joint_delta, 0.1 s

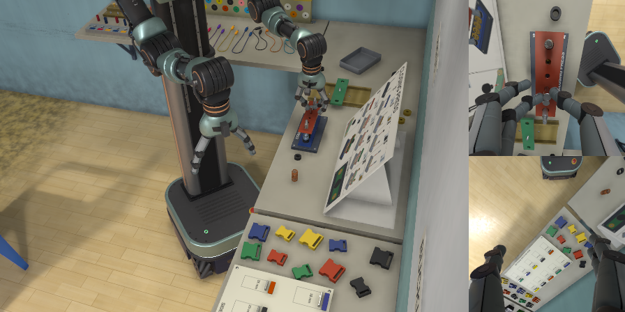R joints 45 -8 67 -6 -112 -87, 619 -171 322, 0 0 -100, 0 100 0, 126, tips 0 -75 146, 12 74 147, -12 74 147. L joints -15 6 110 4 -96 46, 335 271 117, -1 3 -100, -71 -70 -2, 17, tips 0 12 145, 12 -33 147, -12 -11 147. Torso joints 901. Base. Camera 1412 -460 1102, -68 27 -68, 44 90 -8

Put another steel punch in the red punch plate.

Ri500500500m500500500 L501498475498525498485t500495498i500500500m500507497 B500500500
